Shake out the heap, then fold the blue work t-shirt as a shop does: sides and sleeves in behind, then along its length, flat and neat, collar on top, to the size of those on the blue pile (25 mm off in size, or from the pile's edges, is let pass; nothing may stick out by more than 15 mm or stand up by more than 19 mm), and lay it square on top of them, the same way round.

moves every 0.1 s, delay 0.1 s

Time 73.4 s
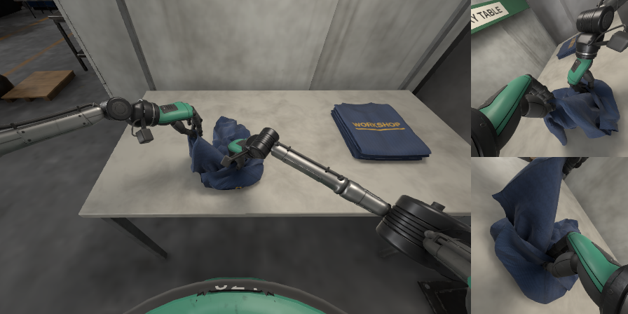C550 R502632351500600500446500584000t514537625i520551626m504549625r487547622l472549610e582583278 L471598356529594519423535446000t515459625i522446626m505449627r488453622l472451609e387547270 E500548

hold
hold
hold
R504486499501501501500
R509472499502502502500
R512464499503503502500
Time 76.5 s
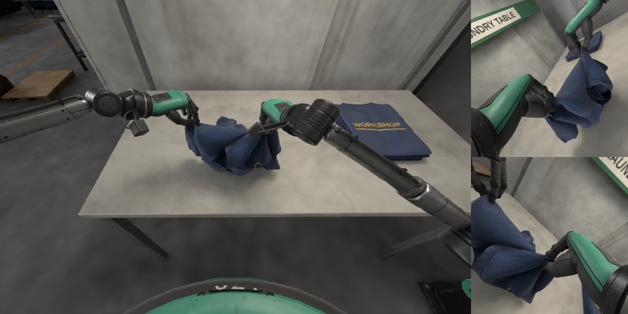C550 R522587352491594533475466591000t515537625i522551626m508549626r487547622l472549610e602576269 L470585356530591527430541441000t515459625i522446626m505449627r488453622l472451609e383542266 E500548

R505445502510500503500 L497447498507489494500
R504445502510500503500 L497448498507489494500
R504445501511500502500 L497448498507489494500
R505446501511500502500e502485510 L497447497506490494500
R505445501511500502500e502484511 L497447497506490495500
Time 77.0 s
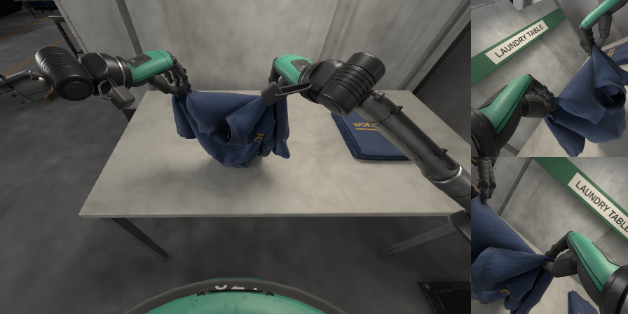C550 R525560353486586549477449583000t515538625i522551626m508549626r487547622l472549610e604571273 L469558355533583545447555436000t514459625i522446626m505449627r488453622l472451609e379537259 E500548

R505445502510500503500e500485512 L497447498507490495500
R505445502510500503500e498486512 L497448498507489494500
R505445502510500503500e497485513 L497448499507489494500
R505449502510501502500e497485512 L498451498507490495500
R504467501507501502500 L498468499504493497500
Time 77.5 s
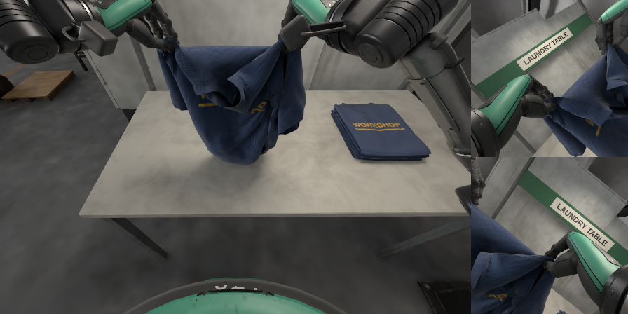C550 R526532354483575564480434573000t516538625i522551626m508549626r487547622l472549610e604563279 L468532354531574560465567435000t514459625i522446626m505449627r488453622l472451609e379534258 E500548

R503486501503500501500 L499486499
hold
hold
hold
hold
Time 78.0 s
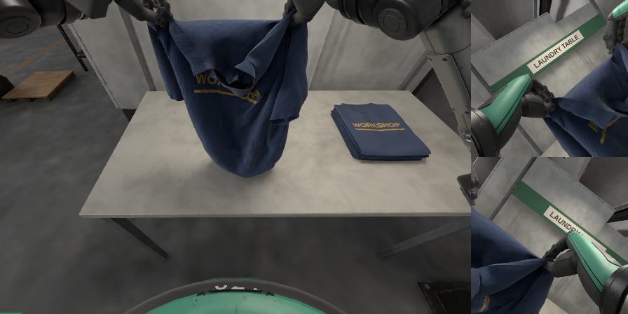C550 R527523355481571568481430568000t516538625i522551626m508549626r487547622l472549610e603561281 L467523354530571564471571436000t514459625i522446626m505449627r488453622l472451609e379533260 E500548

hold
hold
E500492
E500470
E500443
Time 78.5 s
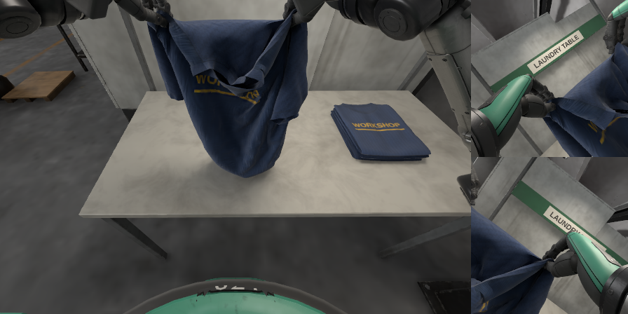C550 R527523355481571568481429568000t516538625i522551626m508549626r487547622l472549610e603561281 L467523354530571564471571436000t514459625i522446626m505449627r488453622l472451609e379533260 E500548

E500428
E500434
hold
hold
hold
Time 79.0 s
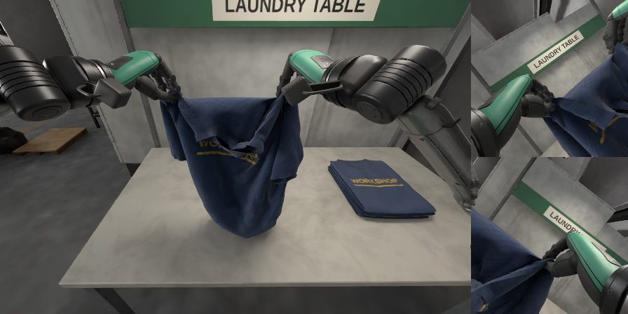C534 R527529352481571568481429568000t516538625i522551626m508549626r487547622l472549610e603567278 L467529351530570564471571436000t514459625i522446626m505449627r488453622l472451609e379539256 E500531

hold
hold
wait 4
R501520493498501499500 L499521493498500501500
R501539485496502499500 L500540485497499502500
R501552480495502499500 L500552480495498503500
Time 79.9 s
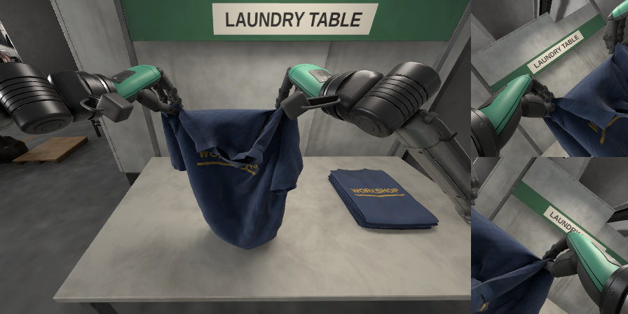C532 R527532351481571568481430569000t516538625i522551626m508549626r487547622l472549610e603568277 L467532350530571564471571435000t514459625i522446626m505449627r488453622l472451609e379540255 E500530

R501551479495502499500 L500551479495498503500
R501551479495502498500 L500552479494499503500
R501551480494502498500e512511474 L500553480494499503500
R500552481494501498500 L500553480494499503500
R500543485495501499500 L500550481495499503500
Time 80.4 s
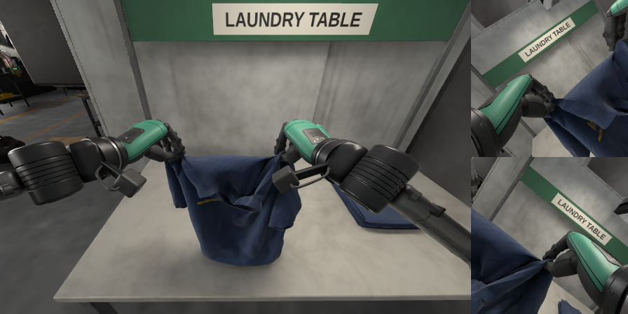C532 R527557341485577562482436575000t516538625i522551626m508549626r487547622l472549610e609577264 L468557341525576559470564430000t514459625i522447626m505449627r488453622l472451609e376544248 E500530

R501524491 L500533486497499502500
R501509497
hold
hold
hold
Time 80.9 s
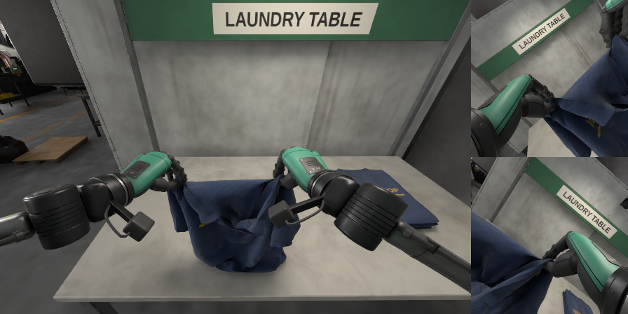C532 R527568337486579559482439577000t516538625i522551626m508549626r487547622l472549610e611579258 L468570335523579557470561427000t514459625i522447626m505449627r488453622l472451609e376546245 E500530

L499502500499500501500
hold
E500502
E500517
E500543
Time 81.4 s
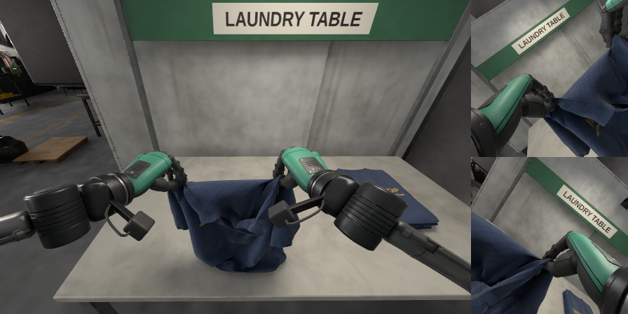C532 R527568337486579559482439577000t516538625i522551626m508549626r487547622l472549610e611579258 L468570335523579556470561426000t514459625i522447626m505449627r488453622l472451609e376546245 E500530

E500569
E500579
E500565
hold
hold
